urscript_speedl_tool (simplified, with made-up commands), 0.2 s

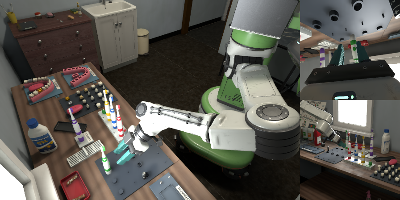R -107 643 374, -66 71 -26, 36 0 -93, 38. Camera 711, 1 68 73, 100 -1 0

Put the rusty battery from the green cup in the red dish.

speedl(in_tool([0.108, -0.134, -0.131, -0.14, -0.05, -0.11]), a=5)
rq_move(152)
